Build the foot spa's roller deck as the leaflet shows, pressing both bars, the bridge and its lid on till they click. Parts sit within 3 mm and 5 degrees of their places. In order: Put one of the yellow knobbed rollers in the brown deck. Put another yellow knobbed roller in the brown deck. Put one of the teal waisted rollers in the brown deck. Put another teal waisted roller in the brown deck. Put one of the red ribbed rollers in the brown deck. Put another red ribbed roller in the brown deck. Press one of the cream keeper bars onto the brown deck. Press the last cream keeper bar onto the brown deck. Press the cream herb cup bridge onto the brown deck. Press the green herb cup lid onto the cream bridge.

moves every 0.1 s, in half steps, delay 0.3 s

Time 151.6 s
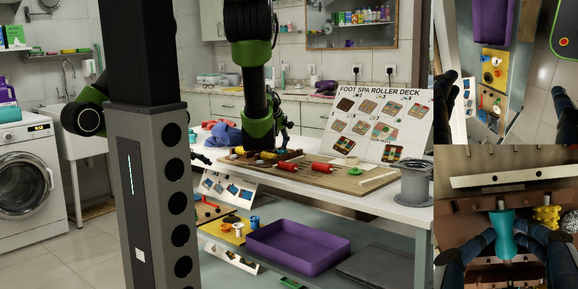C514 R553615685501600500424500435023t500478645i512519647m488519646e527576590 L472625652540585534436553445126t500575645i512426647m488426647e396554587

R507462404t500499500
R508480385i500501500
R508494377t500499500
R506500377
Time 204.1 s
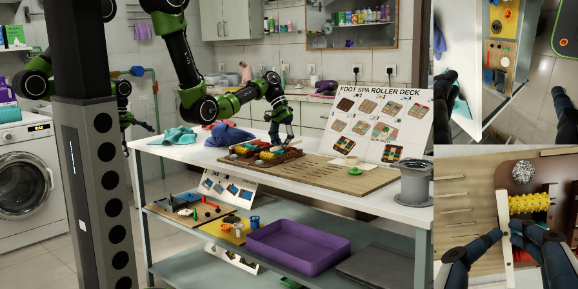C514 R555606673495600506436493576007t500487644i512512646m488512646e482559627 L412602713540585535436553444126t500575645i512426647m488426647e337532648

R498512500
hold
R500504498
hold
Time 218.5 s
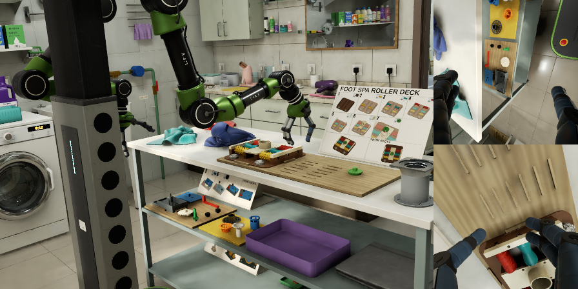C514 R573600666499600500405499468055t500463645i512536647m488536647e482560621 L412602713540585535436553444126t500575645i512426647m488426647e337532648

R589498400500528498500
R587498401500528498500
R586498403498526498500
R579502412500526498500
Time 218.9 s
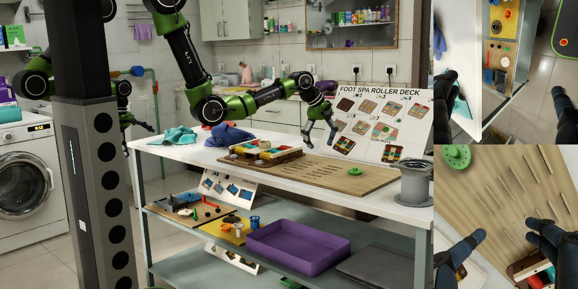C514 R588601649499600500401499484055t500463645i512536647m488536647e490558619 L412602713540585535436553444126t500575645i512426647m488426647e337532648

R569508424500524498500
R550522443500518498500
R530528463
R513524482
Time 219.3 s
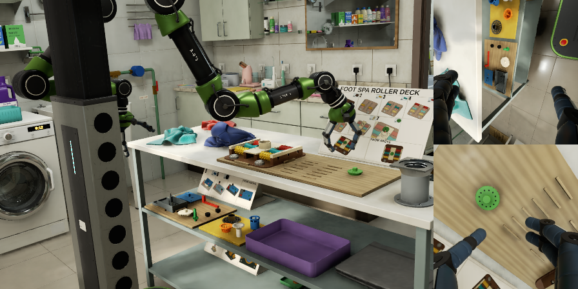C514 R603601632499600500400499500055t500463645i512536647m488536647e501554617 L413602713540585535436553444126t500575645i512426647m488426647e337532648

hold
hold
hold
hold
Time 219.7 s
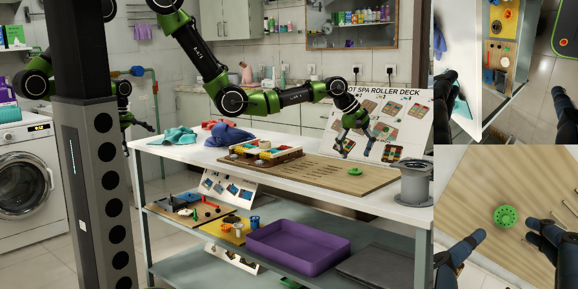C514 R611605625500600500400500508055t500463645i512536647m488536647e507551616 L413602713540585535436553444126t500575645i512426647m488426647e337532648

hold
hold
R496498501
hold
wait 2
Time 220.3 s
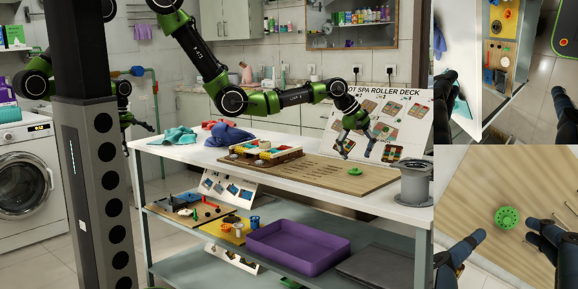C514 R611606624500600500400500507055t500463645i512536647m488536647e507551616 L413602713540585535436553444126t500575645i512426647m488426647e337532648

R498504500t500504500i500496500m500496500
R500512500t500512500i500488500m500488500
R500524500t500512500i500488500m500488500
R500532500t500512500i500488500m500488500
R498538500t500503499i500498499m500498499
R498540500t500513496i500490497m500490497
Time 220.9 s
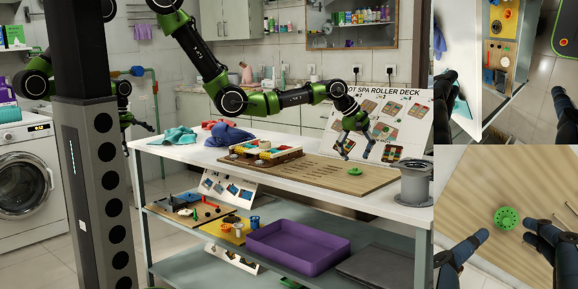C514 R611607624500600500400500507041t500470646i512529647m488529647e507551616 L413602713540585535436553444126t500575645i512426647m488426647e337532648

R498534500t500505500i500495500m500495500
R498524500t500502501i500497501m500497501
R498512500t500499501i500501501m500501501
Rt500513495i500490497m500490497
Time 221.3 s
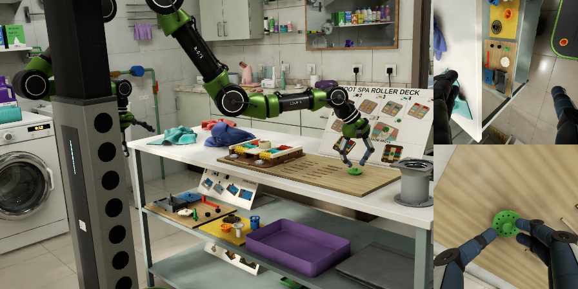C514 R611613624500600500400500507025t500479644i512521646m488521646e508551616 L413602713540585535436553444126t500575645i512426647m488426647e337532648

Rt500499500i500499500m500499500
Rt500505498i500495498m500495498
Rt500493503i500504502m500504502
Rt500499502i500499501m500499501
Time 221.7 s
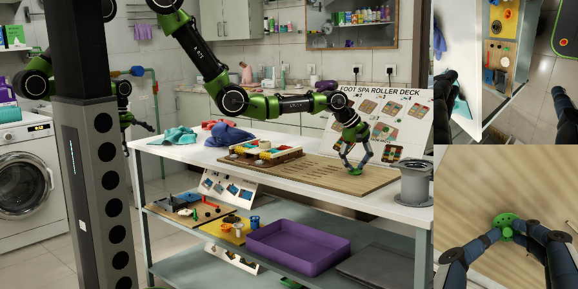C514 R611616625500600500400500507009t500488643i512514645m488514645e508551616 L413602713540585535436553444126t500575645i512426647m488426647e337532648

Rt500500502i500498501m500498501
R498500500t500503500i500496500m500496500
Rt500504500i500496500m500496500
Rt500504500i500496500m500496500
Rt500499500i500501500m500501500
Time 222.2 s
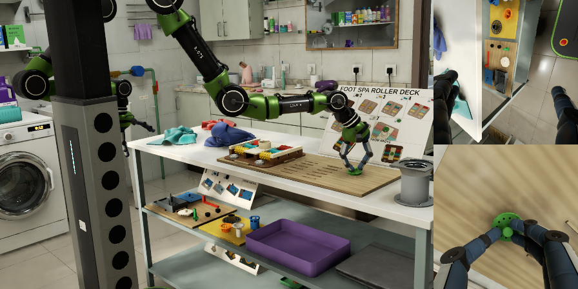C514 R611616625500600500400500507011t500485645i512514646m488514646e508551616 L413602713540585535436553444126t500575645i512426647m488426647e337532648

Rt500505497i500497498m500497498
Rt500510495i500493497m500493497
Rt500513494i500490496m500490496
hold
R498494500t500510496
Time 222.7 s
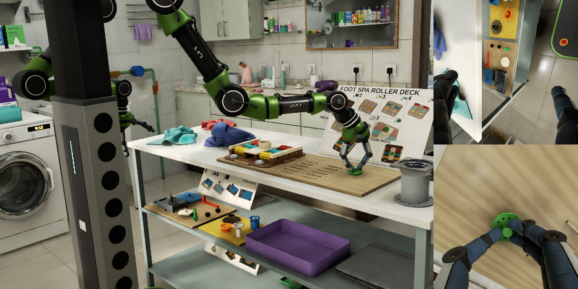C514 R611616625500600500400500507007t500488645i512512646m488512646e508551616 L413602713540585535436553444126t500575645i512426647m488426647e337532648

R498472500i500490496
R498442500
R495406505
R486386512
